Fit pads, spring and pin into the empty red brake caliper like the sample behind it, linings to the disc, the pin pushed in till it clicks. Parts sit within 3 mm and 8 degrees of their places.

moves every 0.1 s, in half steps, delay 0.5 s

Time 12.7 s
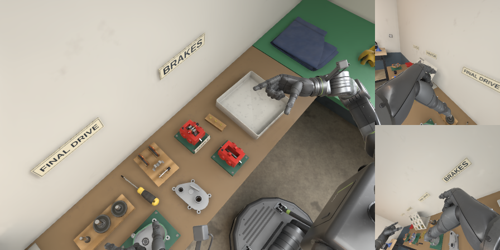C562 R557665357426505433433503574072t515488623i516605624m506544574r490540566l479539560e659718396 L460667262449564558586532540072t515512623i516395624m506457574r490460566l478461560e519686179

L492572528460552500500e483544526
L495566534464556505500e482542529
L497564540467558508500e481538533
L501562544468560509500e481538535
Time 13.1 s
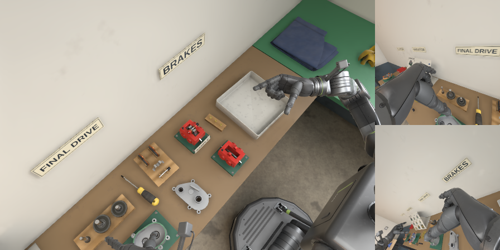C562 R557665357426505433433503574072t515488623i516605624m506544574r490540566l479539560e659718396 L456683262469584545595532506072t515512623i516395624m506457574r490460566l478461560e517695180

L502554548474560512500e480534538
L505550554476562515500e482530537
L506548556479562518500e482526540
L509540559481562521500e483524541
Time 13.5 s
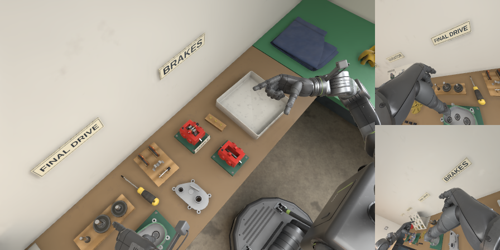C562 R557665357426505433433503574072t515488623i516605624m506544574r490540566l479539560e659718396 L455698268483594530589528463072t515512623i516395624m506457574r490460566l478461560e514704185

L508536562486562523500e483520541
L510530563488560526500e483516541
L510528563491556526500e484514543
L513522563492554528500e486512542
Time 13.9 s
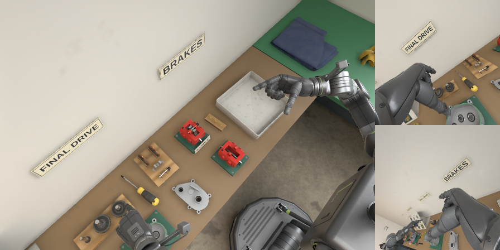C562 R557665357426505433433503574072t515488623i516605624m506544574r490540566l479539560e659718396 L455710277485597519562524425072t515512623i516395624m506457574r490460566l478461560e509711193

L513518563495552528500e486508542
L514514562498550528500e487508540
L514510559500546527500e489506539
L514508556500542527500e490502538
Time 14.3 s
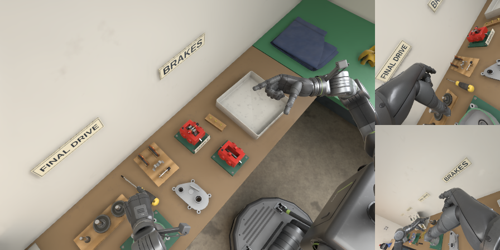C562 R557665357426505433433503574072t515488623i516605624m506544574r490540566l479539560e659718396 L456717290477596517521522405072t515512623i516395624m506457574r490460566l478461560e506715202

L515504553501540526500e490500535
L515502548503536524500e492500531
L514502544503532521500e492500528
L512500538503526519500e494498524
